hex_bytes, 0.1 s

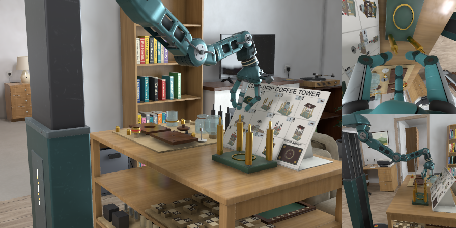R 262 252 1572, -27 96 -6, -94 -27 -19, 35, tips 0 -26 153, 22 13 152, -22 13 153. Base. Camera 1273, 0 18 98, 100 1 0

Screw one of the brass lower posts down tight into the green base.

7FF7D8889800800800C27800800800800800800800800800800800800
